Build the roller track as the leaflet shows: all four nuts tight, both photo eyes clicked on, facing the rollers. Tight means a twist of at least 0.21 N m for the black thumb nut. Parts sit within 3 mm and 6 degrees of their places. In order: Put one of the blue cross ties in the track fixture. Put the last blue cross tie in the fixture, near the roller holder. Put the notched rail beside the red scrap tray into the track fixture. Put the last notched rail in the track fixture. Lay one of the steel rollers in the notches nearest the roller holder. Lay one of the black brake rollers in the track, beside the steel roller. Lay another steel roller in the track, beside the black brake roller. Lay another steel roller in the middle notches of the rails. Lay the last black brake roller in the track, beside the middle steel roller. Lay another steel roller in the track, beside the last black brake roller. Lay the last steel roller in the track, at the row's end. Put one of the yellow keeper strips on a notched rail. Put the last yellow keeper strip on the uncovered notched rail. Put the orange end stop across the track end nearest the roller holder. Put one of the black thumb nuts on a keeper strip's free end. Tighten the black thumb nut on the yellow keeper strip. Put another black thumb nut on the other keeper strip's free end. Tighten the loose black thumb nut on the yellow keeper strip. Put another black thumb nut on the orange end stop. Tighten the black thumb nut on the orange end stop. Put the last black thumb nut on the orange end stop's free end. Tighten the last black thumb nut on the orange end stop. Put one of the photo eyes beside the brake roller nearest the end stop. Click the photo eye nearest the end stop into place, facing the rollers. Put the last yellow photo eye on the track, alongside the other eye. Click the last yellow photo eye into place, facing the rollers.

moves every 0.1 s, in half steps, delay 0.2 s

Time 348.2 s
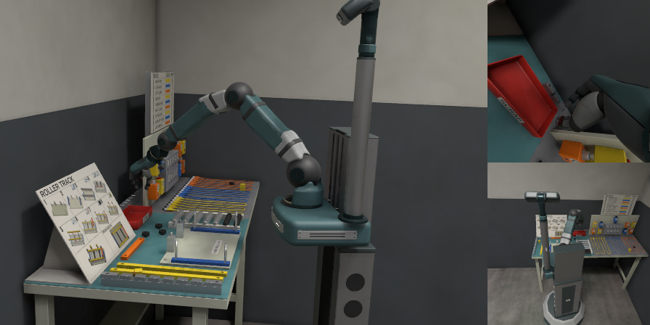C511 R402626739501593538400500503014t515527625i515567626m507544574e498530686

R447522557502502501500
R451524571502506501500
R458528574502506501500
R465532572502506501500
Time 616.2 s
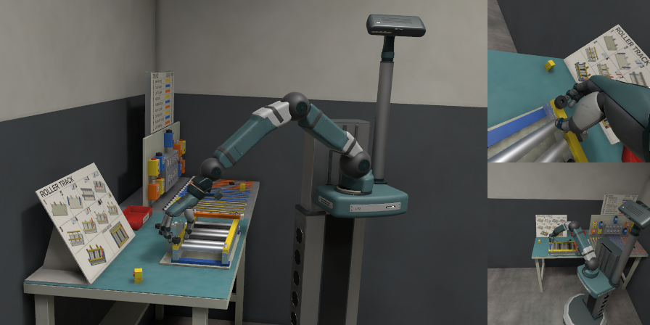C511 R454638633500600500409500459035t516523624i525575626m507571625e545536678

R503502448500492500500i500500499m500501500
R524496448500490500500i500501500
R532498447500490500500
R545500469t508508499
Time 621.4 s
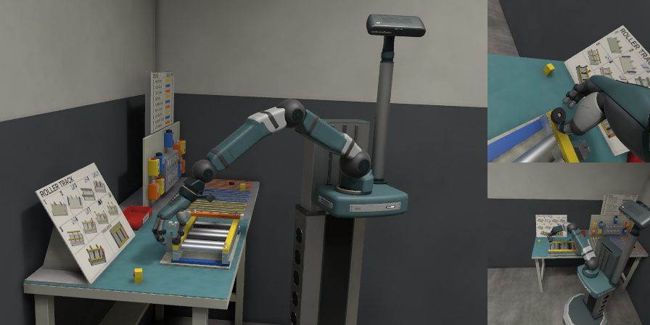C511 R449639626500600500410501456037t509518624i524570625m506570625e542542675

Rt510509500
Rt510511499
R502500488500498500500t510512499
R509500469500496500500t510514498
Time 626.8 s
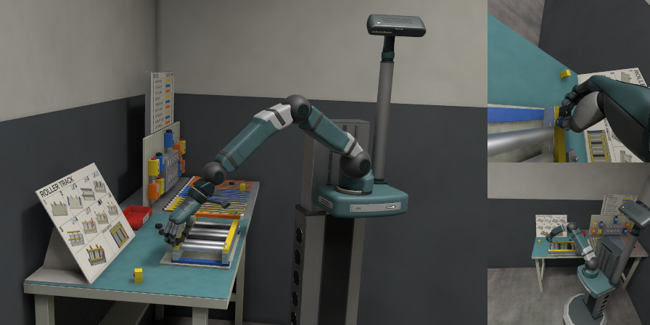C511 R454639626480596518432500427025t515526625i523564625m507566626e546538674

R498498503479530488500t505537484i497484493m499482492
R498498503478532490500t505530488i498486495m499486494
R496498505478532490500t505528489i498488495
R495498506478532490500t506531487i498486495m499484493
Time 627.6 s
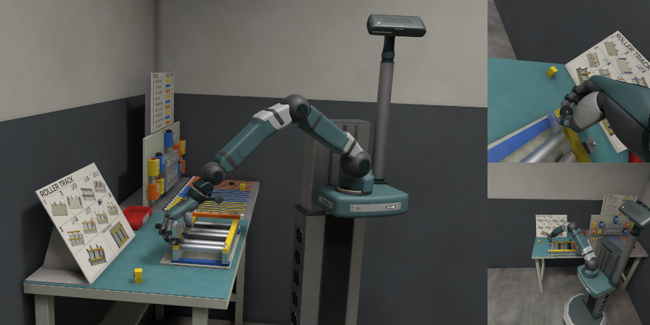C511 R454639626497600494409495460017t513530624i523560625m507564625e545537676

R495500509478532490500t510538481i498485493
R497500510480528489500
R497500510485522493500
R497498510491514495500
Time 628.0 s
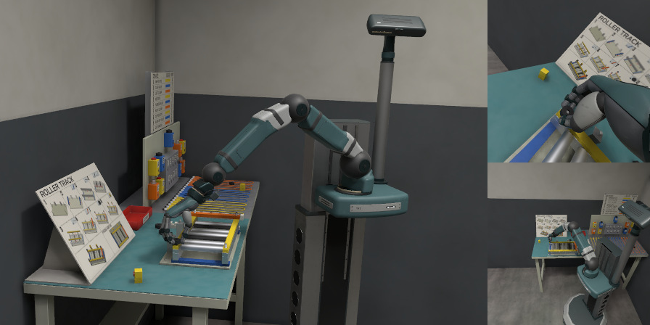C511 R454639625501598479402497481017t511530624i523560624m505564624e545537677

R498498509494508498500
hold
hold
R498498506t508532486i498487495m500483493
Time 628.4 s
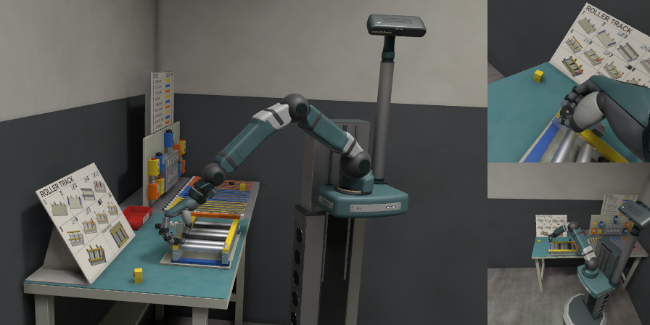C511 R454639626502596472400500492017t512531624i523560624m505564624e545537677

Rt503514496i499494498m500492498
Rt500499500i500501500m500501500
Rt500498500i500503500m500503500
Rt500497500i500505500m500505500
Rt501492499i500509500m500509500
Rt502492500i500510501m501505501
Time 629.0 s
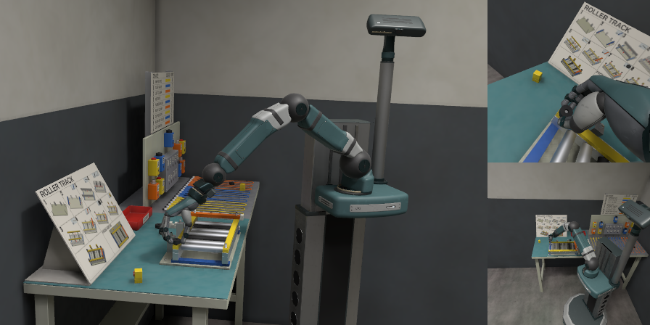C511 R453639626502596471400500493023t512527624i523563625m505567625e545537677

Rt502495500i500506500m501501500
Rt502500500i500502500m501499500
R500500500504496501500t501501500
R500500500507490503500
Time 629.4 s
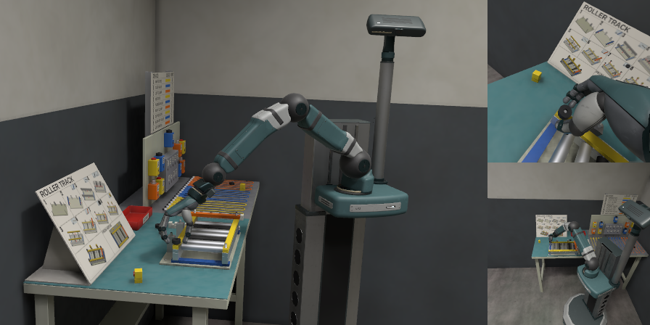C511 R453639627502596471400500493037t514520624i523572625m506572625e545537677

R501500498513482506500
R501500496517476508500
R502500494521470509500
R502500494522468510500
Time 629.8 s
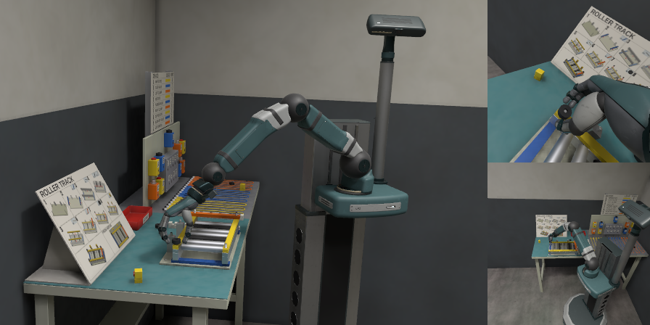C511 R453639627502597478401498484036t515521624i523572625m506572625e545537677

R502498494522468510500
R504498495521470512500
R504500495521470512500
R502500497522470510500
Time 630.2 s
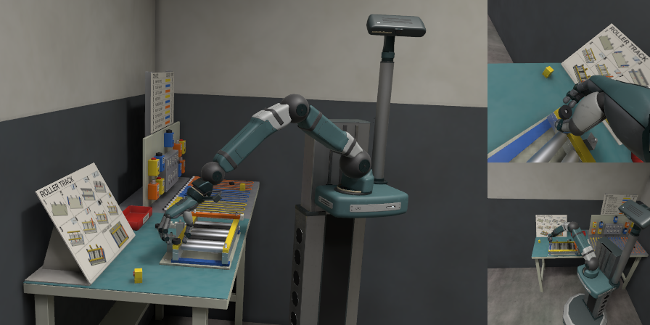C511 R453639626498600493408495462036t515521624i523572625m506572625e545537676

R502500497522468510500
R504502495522468510500
R504502495521470512500
R504500495520470511500
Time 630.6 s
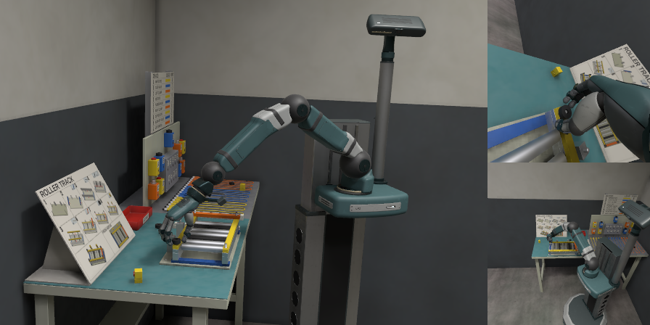C511 R454639626490599507419496442036t515521624i523572625m506572625e545538675

R504500498517476508500
R503500500513482506500
hold
R501500498
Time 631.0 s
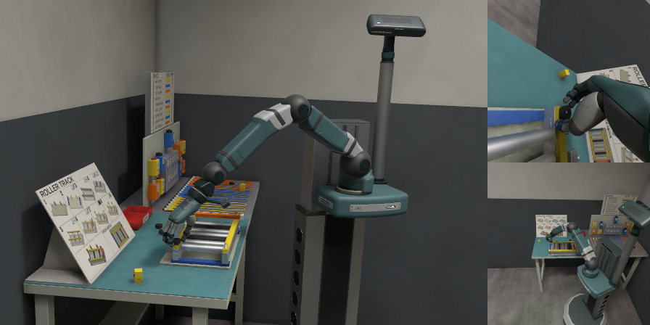C511 R454639626480597517431499427036t515521624i523572625m506572625e546538674

R501500498500500500500
hold
Rt500502500i500498500m500497500
Rt500504500i500496500m500496500
R497500500m500496500
Rt500503500i500496500m500496500
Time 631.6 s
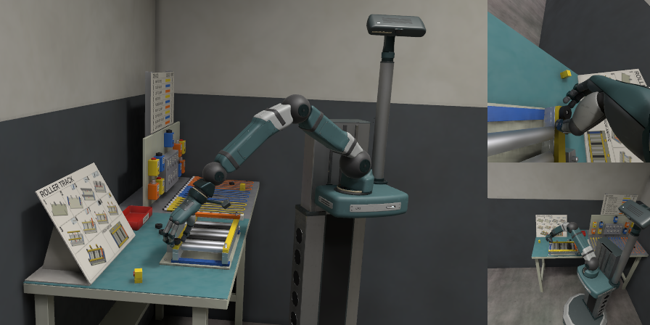C511 R454639626479596519433500425036t515521624i523572625m506571625e546538674

Rt500503500i500496500m500496500
R500498500498504499500m500496500
R500498500494510498500t500503500i500496500m500496500
R499498502487518494500t500503500i500496500m501500500
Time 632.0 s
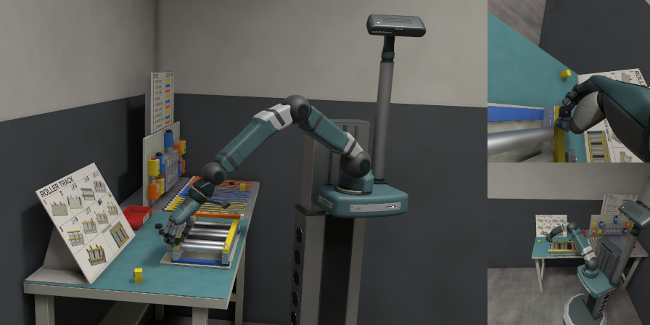C511 R454639626479596519433500425026t515525624i523567625m506566625e545538674

R498498503482526491500t500499500i500496500
R498498503480530489500i500498500m500501500
R496500505479530488500t502512497i499496498m499492497
R496500505478532490500t503526492i498489496m499486495
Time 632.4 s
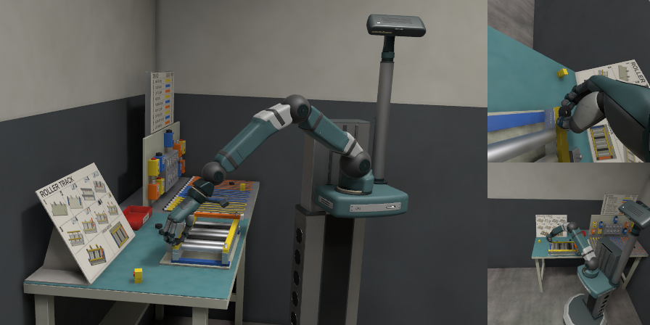C511 R454639626485598513425497434023t514526624i524563625m507566625e545538675

R498498506478532490500
R496498505478530490500t504528490i498487496m499487495
R495498506478530490500t507531488i498486495m499484493
R497498507478532490500t509535485i497485494m499482492
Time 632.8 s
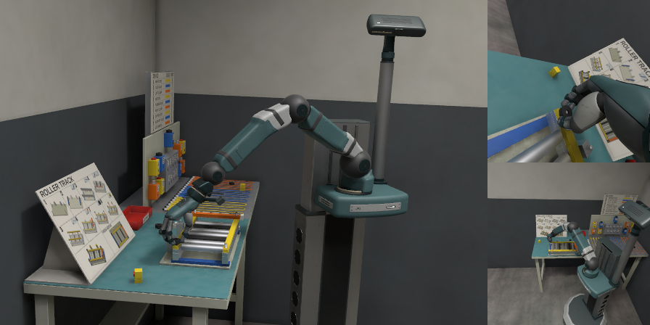C511 R454639626494600500412495452019t512528624i524561625m506564625e545538676

R497498507478532490500t511538482i497483492m499481490
R497498507478532490500
R495500509478530490500
R495498509482526491500i496484493m502480491
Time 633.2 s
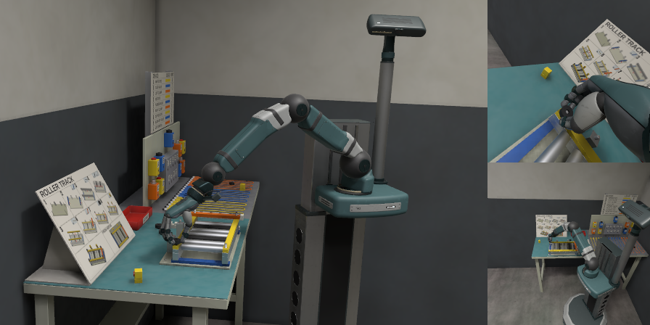C511 R454639626500599485404496473018t510529623i524560625m505564625e545537676

R497498510487518494500
R497498510493512497500
hold
R499498504
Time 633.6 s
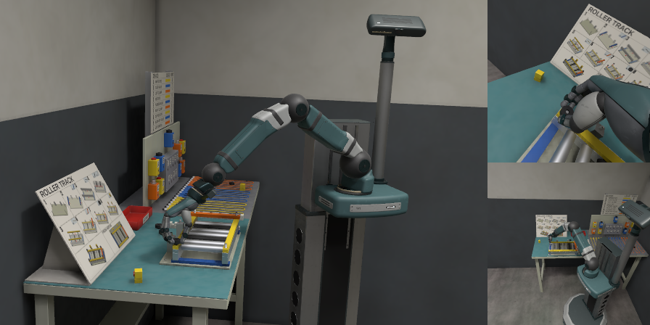C511 R453639626502596473400499490017t514530623i524559624m508564624e545537677

hold
Rt506532486i497487494m496483492
Rt502514496i499494498m498493498
Rt500499500i500501500m501500500
Rt500497500i500503500m501503500
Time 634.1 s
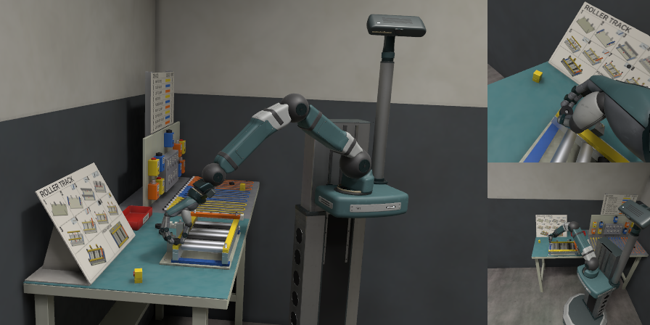C511 R453639626502596471400500493017t515530623i524559624m508564625e545537677

Rt500496500i500505500m502504500
Rt500493500i500510500m500509500
Ri500511500m499506500
Rt501497500i500506500m498503500
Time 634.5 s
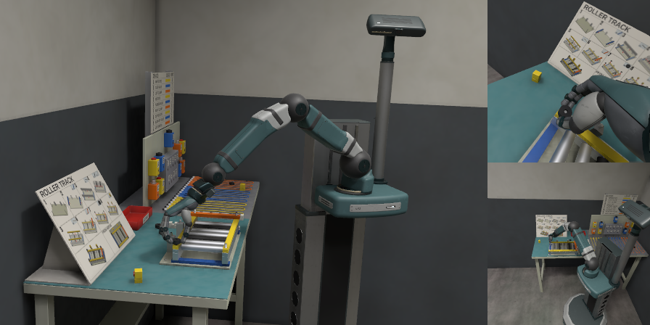C511 R453639627502596471400500493024t515526624i524563625m509567625e545537677

Rm498500500
Ri500500501
hold
hold
R501500498504494501500t500501501
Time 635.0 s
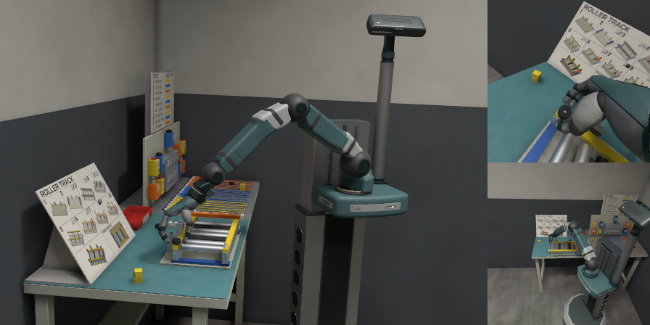C511 R453639627502596471400500493037t515521624i524572625m507572625e545537677

R501500498507488503500
R500500497515480507500
R501500496518474509500
R502498494521470509500
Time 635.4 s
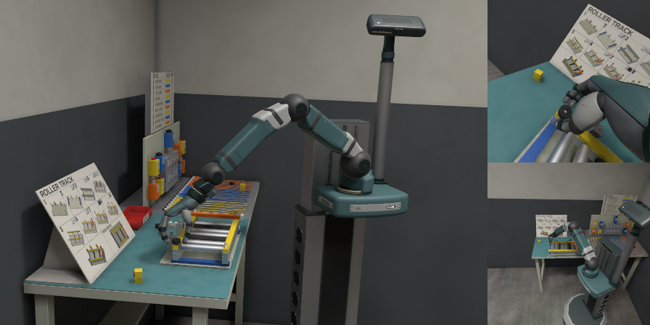C511 R453639627502597475401499487036t515522625i524572626m507572625e545537677

R502498494522470510500
R501500496522468510500
R502500497521468512500
R504500495521470512500
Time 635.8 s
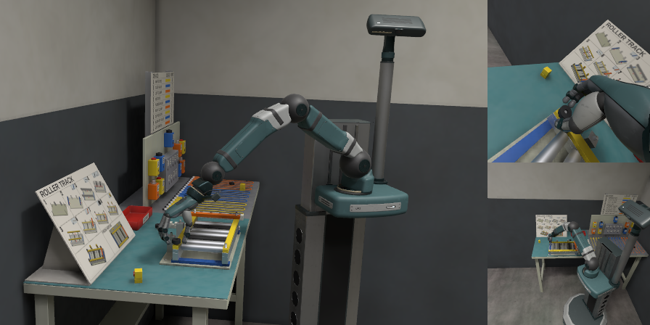C511 R453639626499599490406495467036t515522625i524572626m507572625e545537676

R504500495521470509500
R504500495522470510500
R502500497522468510500
R504500495521468512500
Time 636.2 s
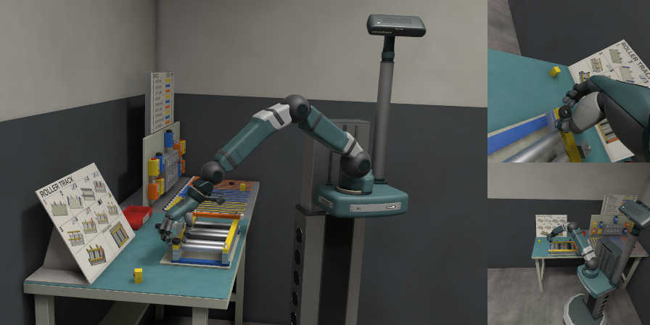C511 R454639626492600504416496446036t515522625i524572626m507572625e545538675

R504502495520470511500
R502502497517478508500
R503500500511484506500
hold
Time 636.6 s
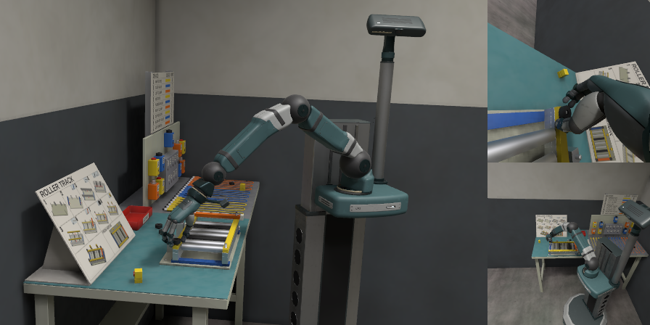C511 R454639626482597516430499429036t515522625i524572626m507572625e545538674

hold
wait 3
Rt500506500i500494500m500496501
hold
Rt500506500i500494500m500495500
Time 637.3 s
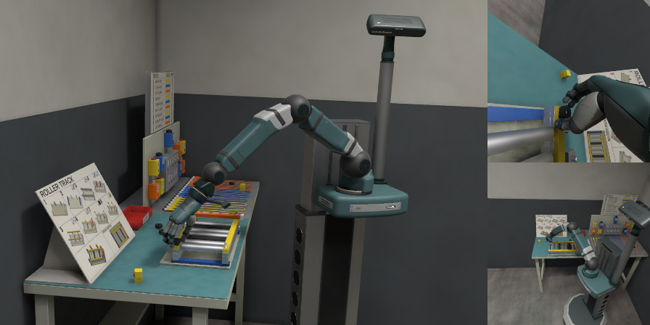C511 R454639626479596518433500425036t515522625i524572626m507572625e546538674

Rt500506500i500494500m500494500
Rt500501500i500494500m500494500
Ri500494500m500494500
Rt500509497i499496498m499496498
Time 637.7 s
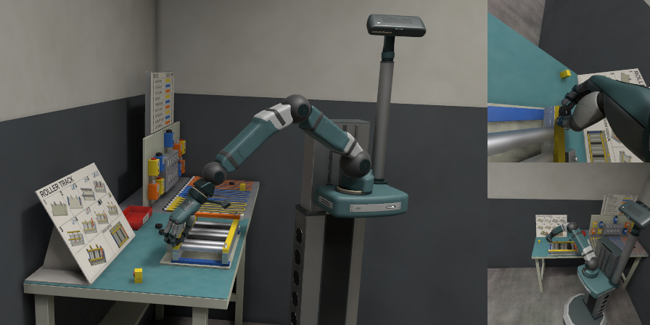C511 R454639626479596518433500426023t515528625i524565626m507566626e546538674

Rt502527491i498490496m499490495
Rt504540482i497483493m499483491
Rt505542479i496481492m499480490
Ri496481492
